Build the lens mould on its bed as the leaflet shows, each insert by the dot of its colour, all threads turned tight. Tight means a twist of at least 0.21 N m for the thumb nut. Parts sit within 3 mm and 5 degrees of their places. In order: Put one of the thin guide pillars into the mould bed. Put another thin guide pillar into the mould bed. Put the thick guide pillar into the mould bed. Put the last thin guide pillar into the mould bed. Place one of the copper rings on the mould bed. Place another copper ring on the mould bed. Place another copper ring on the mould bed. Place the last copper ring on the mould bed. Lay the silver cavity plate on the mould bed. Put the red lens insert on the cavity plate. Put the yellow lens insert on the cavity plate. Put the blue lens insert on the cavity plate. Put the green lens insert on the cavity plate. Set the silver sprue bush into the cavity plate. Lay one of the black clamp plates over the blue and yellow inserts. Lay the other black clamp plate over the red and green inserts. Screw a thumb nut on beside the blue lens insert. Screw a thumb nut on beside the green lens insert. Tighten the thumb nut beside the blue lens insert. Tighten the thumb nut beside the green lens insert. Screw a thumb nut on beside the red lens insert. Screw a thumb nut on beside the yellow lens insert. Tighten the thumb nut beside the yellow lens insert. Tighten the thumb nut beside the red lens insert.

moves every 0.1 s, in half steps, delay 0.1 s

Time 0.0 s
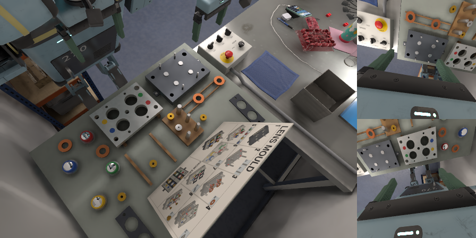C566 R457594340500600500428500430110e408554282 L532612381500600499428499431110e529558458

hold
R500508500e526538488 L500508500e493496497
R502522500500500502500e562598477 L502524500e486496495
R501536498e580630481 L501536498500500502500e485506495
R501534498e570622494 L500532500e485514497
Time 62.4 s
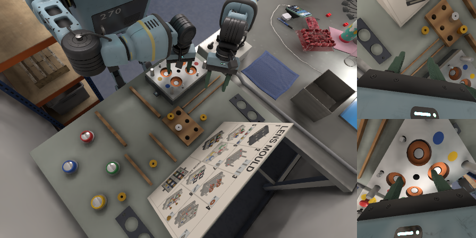C566 R510665378500600500401500484071e442603343 L546653349492590458402500519058e571615446

R495446425491492498500
R494454397487488499500
R493466381485486497500
R493480374485486497500 L498500499
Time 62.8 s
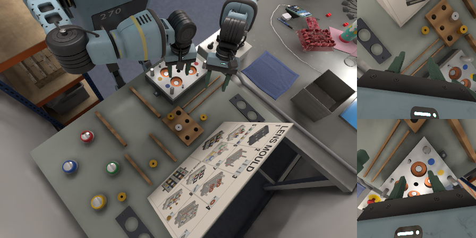C566 R510654363502600494402500478057e436597340 L546653349492590458402500519058e571615446

R493498372485484495500 L486500493
R493512372485484495500 L468502487
R493518372485486495500 L444506478
R492518370485486495500 L421510469
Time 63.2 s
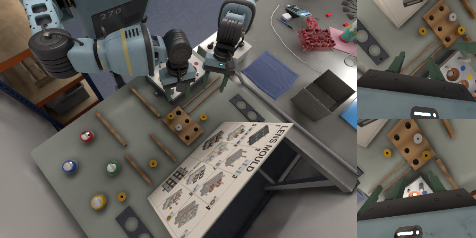C566 R508652335506598483406500467057e428597336 L542653348492590458402500519058e570616444

R492518370486484493500 L401510462
R493520372486484493500 L391510458e453498431
R493520374484484493500 L387510457e447494430
R496518378486484493500 L387510457
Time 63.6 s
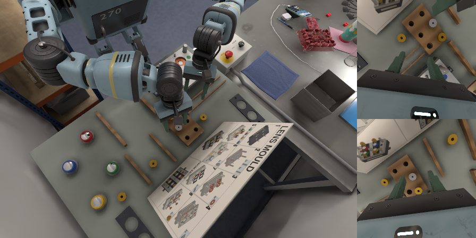C566 R507657307513596475410500456057e424601333 L522655340492591458402500519058e562616430

R497518384486486493500 L387510457
R498514396488488493500 L387512457
R498512422490490494500 L385510457e418498437
R498506449493494496500 L390510458e415496444
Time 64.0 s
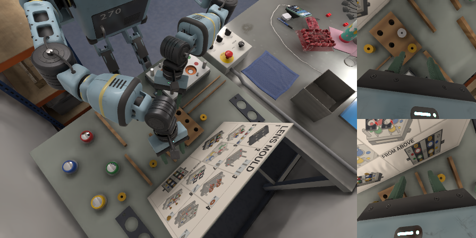C566 R506661281520592468415500447057e426606333 L497658330492591458402500519058e547617415

R502504473 L396508461e412498451
R503500487497498497500 L412508467e421500463
L432506475
L455504484
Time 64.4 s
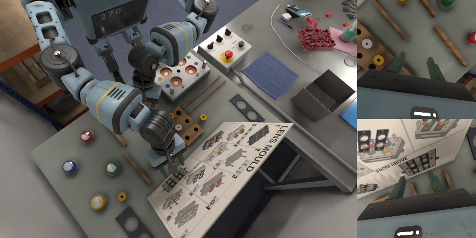C566 R506662274524591465417500444057e428608335 L475660321492591458402500519058e528616404

L475502491
L488500494
R500500500
hold
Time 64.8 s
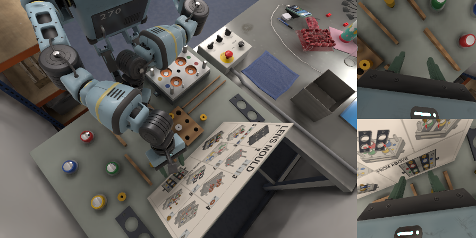C566 R506662274524591465417500444057e428608334 L468660319492591458402500519058e521616401

hold
hold
B500500498
B503500489
B507500474
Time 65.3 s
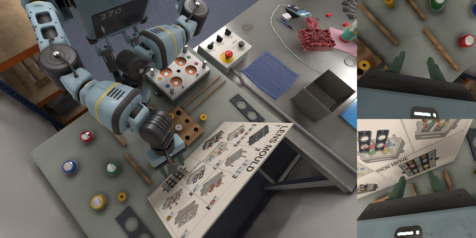C566 R506662273524591465417500444057e427608334 L468660318492590458402500519058e521616401

B511500457
B515499444
B517499437
B517499435
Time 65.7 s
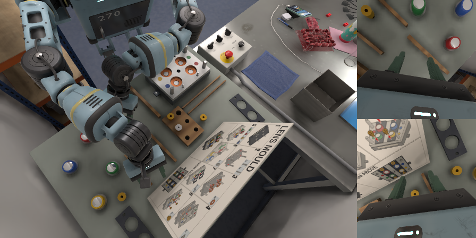C566 R486662263520590462411500454057e415608332 L453660312487590459405500530058e516616387

B516499439
B514500447
B510500460
B506500476
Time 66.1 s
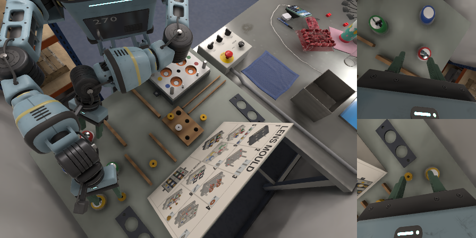C566 R452662250513591459404500471057e396608331 L429660304480591463412500547058e505616367

hold
hold
hold
hold
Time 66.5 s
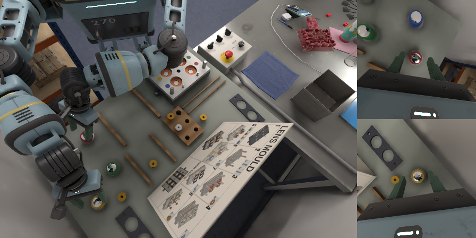C566 R444662248511591459403500475057e391608332 L424660303478591463414500551058e502616363

hold
hold
hold
R500508500 L498508500
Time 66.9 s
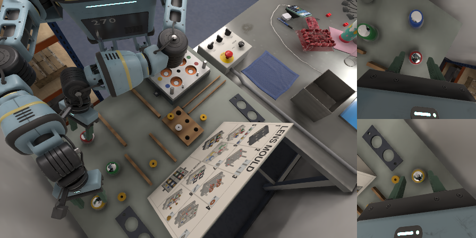C566 R444662248511591459403500475057e391608332 L424660303478590463414500551058e502616363

R498520499 L498520500
R497536497 L496534501
R497544497 L498544500500502498500
R500540498 L498540500
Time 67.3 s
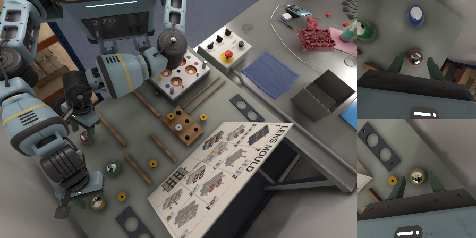C566 R444667248511591459403500475057e392611332 L423666304478591464414500551058e501619363

R500530500 L500528500500500500500
R500516502 L500514500
hold
hold
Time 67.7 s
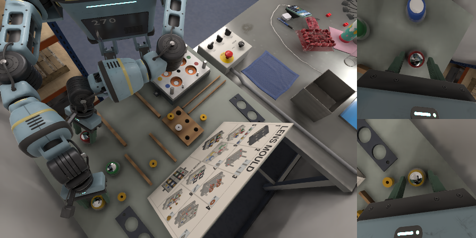C566 R444673248511591459403500475057e392614332 L423671303478591463414500552058e501622364

R500500500500500500472 L500502500500500500471
hold
L500500500
hold
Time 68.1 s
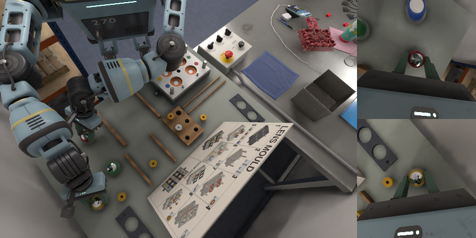C566 R444672248511591459403500475040e392614332 L423671303478591463414500552040e501622364

hold
hold
L504484501
R500498500 L513470503500498500500
R500486502 L537460510500494500500
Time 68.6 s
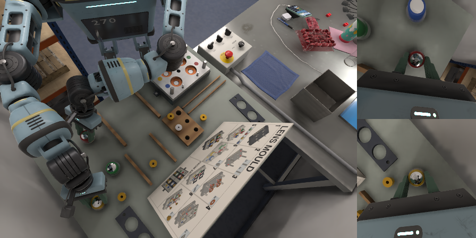C566 R444672248511591459403500475040e392614332 L424669304479591464414500551040e501622364

R502470510 L566456517500490500500e569476498
R511452530500502500500 L594456525500486500500e596476504
R519444555 L612454531500482500500e610478513
R527442582500502500500 L623456533500482500500e614482523
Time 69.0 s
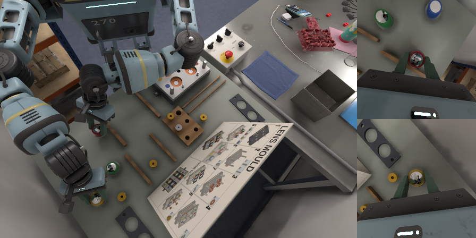C566 R445666252510591459403500476040e389611332 L440660308482591462410500544040e515618364

R534446601500502500500 L623460533500482500500e610484532
R538454610500502500500 L625468532500480500500e606486539
R539464616500502500500 L627472534500480500500e604488548
R540476620500504500500 L629476534500480500500e602492556
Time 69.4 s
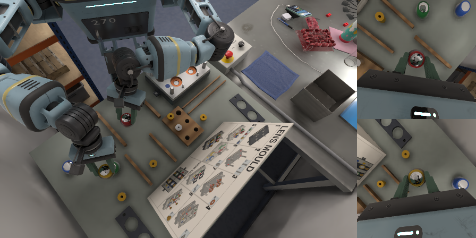C566 R452655274509590458403500477040e379602332 L466653315487590459405500530040e539614371

R540482618 L627478534500480500500e595492562
R540488620502502500500 L623480533502482500500e587492566
R540486620502502500500 L612482529500482500500e575492567
R541486622500504500500 L587484523500486500500e556492555
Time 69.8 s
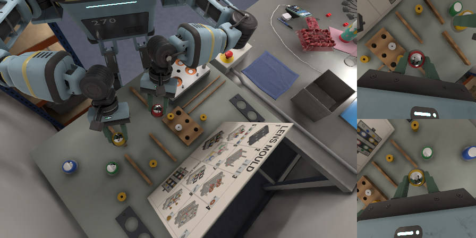C566 R460652300509591458402500479040e379597333 L493649322493591458401500517040e560613384

R543488621 L559488517500490500500
R541490622502502500500 L533494511
R540486618502502500500 L515496505500498498500
R539488614500502500500 L507498503
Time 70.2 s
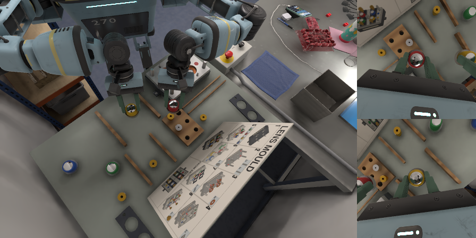C566 R469650326508591458402500482040e388593333 L505647326495591458401500510040e569612393

R534490601500504500500
R526490578
R517494554
R509496531
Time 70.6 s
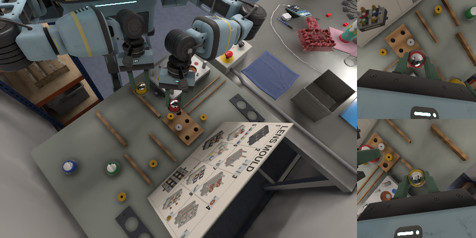C566 R475648346507591458401500483040e401590336 L506647326496591458401500510040e569612394

R506496515
hold
hold
hold
B499500504
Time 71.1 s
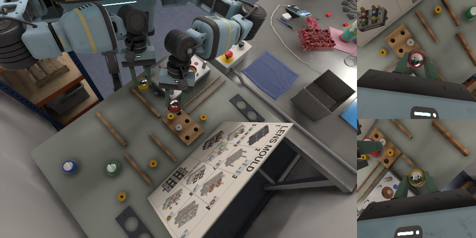C566 R476648348507591458401500483040e404590337 L506647326496591458401500510040e569612394

B496498517
B491496534
B488494549
B485493559
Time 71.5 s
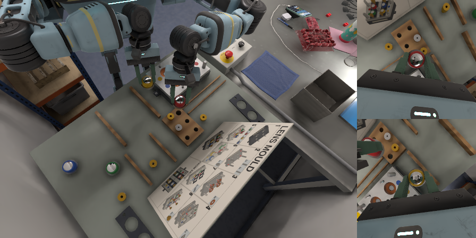C566 R481648353510591459403500477040e408590337 L512647333499591458400500503040e570612402

B484492565
B485492563
B487493555
B489495543
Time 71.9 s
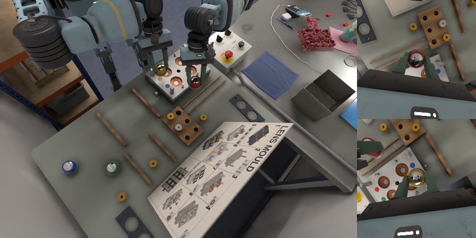C566 R493647369517591461409500459040e425590338 L527647354507591458401500484040e572612433

L500498498 B493497528
hold
hold
R501502498 B500500500
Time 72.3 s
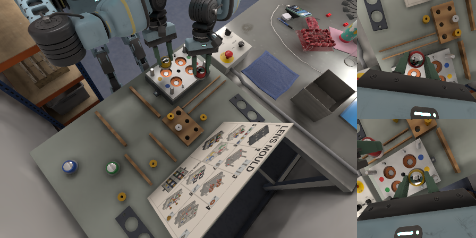C566 R497647375520591463412500452040e432590340 L532647363510591459403500478040e570612448

R500514502
R502528508500498500500
R504538507
R503542503
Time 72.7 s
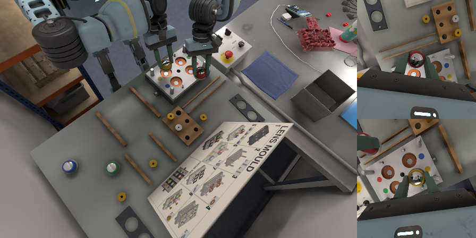C566 R497652375520591463413500452040e433592340 L532647363510591459403501477040e570612448

R500530502
R499516502
hold
hold
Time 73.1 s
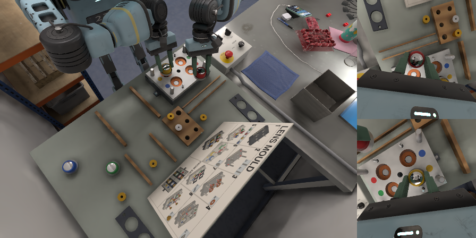C566 R497658376520591463413500451040e434596340 L532647363510591459403501477040e570612448

hold
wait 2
R498502500
R499506502
R499510502
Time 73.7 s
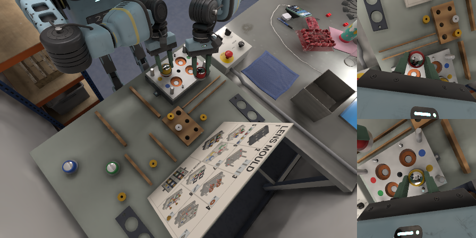C566 R497659376520591463413500452040e434596340 L532647363510591459403500477040e570612448

R500512502
R500514502
R500514500
R498510500
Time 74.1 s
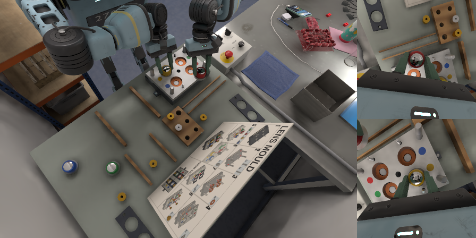C566 R497662376520591463413500451040e435598340 L532647363510591459403500477040e570612448

hold
hold
R500500500500500500510
hold
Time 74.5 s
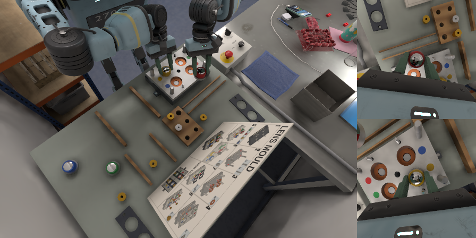C566 R497663376521591463413500452040e435599340 L532647363510591459403500477040e570612448

hold
hold
R498492500 L497500507
R498478500 L492502518
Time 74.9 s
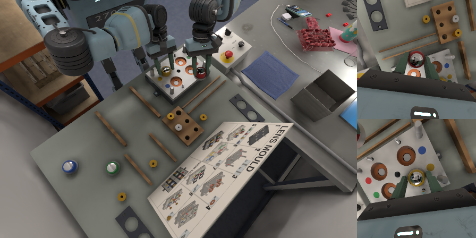C566 R497663376521591463413500452050e435599340 L532647363510591459403500477040e570612448

R495462495500500500508 L486504536
R486446485 L478508554500498500500
R470448468502500501500 L475514559
R453462447507500504500 L476522555500498502500
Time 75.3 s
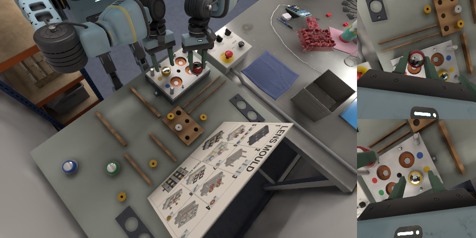C566 R495654374521591464413500451058e432594339 L528649372510591459403501477040e571613452

R438482428510500506500 L482526539
R429494414510500506500 L492528518
R423502407510500506500 L497526505
R420506406510500506500e378512469 L498516500
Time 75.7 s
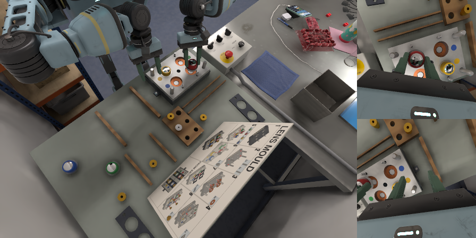C566 R481650357517594470413500451058e413593330 L525655379510591459403500476040e572616457

R419508408510500506500e380512479
R419510410510500506500e387518490 L500498502
R421512408510500506500e395522498 L500498502
R421510408510500506500e399516505
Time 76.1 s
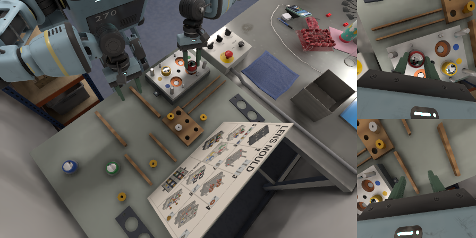C566 R464652337513597477413500451058e387597325 L525657379510591459403500476040e572617457

R421510408510500506500e410514511
R421510408510500506500e423514514
R421510408510500506500e436512515
R419510408510500506500
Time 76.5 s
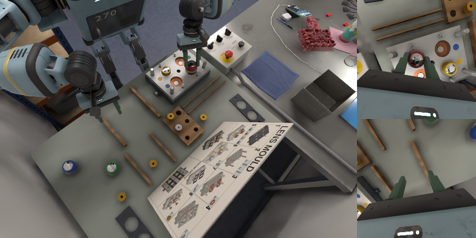C566 R447654316509598485413500451058e367600326 L525657379510591459403500476040e572617457

R421508410510500506500
R421508408510500506500
R421510410510500506500
R424510411510500506500
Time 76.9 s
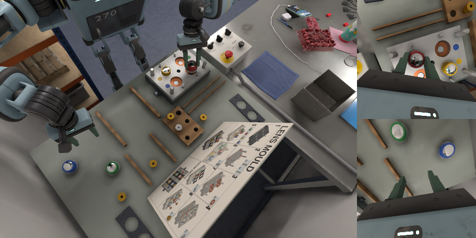C566 R430657296505600493413501451058e357603329 L525657379510591459403500476040e572617457

R430508420508500506500e500500500
R444506435505500505500e504498499
R460510454503500503500e509498496
R478520476e505506497
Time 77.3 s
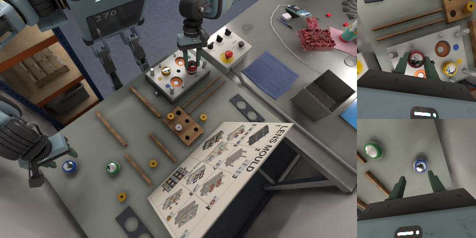C566 R416658279501600499413501451058e356604330 L525657379510591459403500476040e572617457

R491522490500500502500
R499516496
R502506500
hold
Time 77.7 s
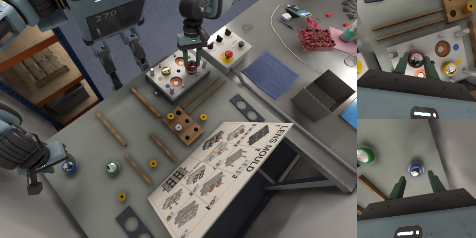C566 R414662277500600500413500451058e357605329 L525657379510591459403500476040e572617457

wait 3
L500498500
hold
hold
R500510500 L500504500e500496500
R500520502 L500510500e500498502
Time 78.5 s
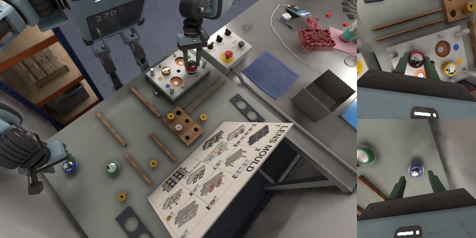C566 R414663277500600500413500451058e357605329 L525657379510591459403500476040e572617457

R500534502 L500512500
R500544500 L500512500
R500542500 L500514500
R500530500 L499516502
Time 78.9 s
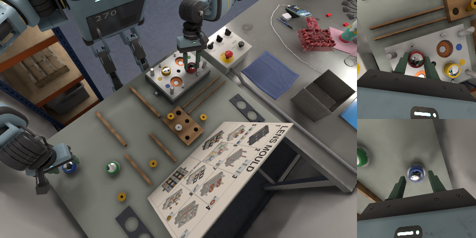C566 R414671277500600500413500451058e357608329 L525660378510591459403500476040e572618457

R500516500 L499510502
hold
L500500500
R500500500500500500472
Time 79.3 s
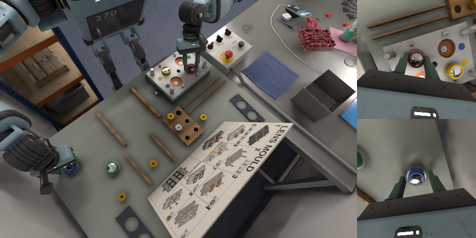C566 R414674277500600500413500451058e357609329 L525662379510591459403500476040e572619457

hold
hold
hold
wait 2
L500502500500500500510
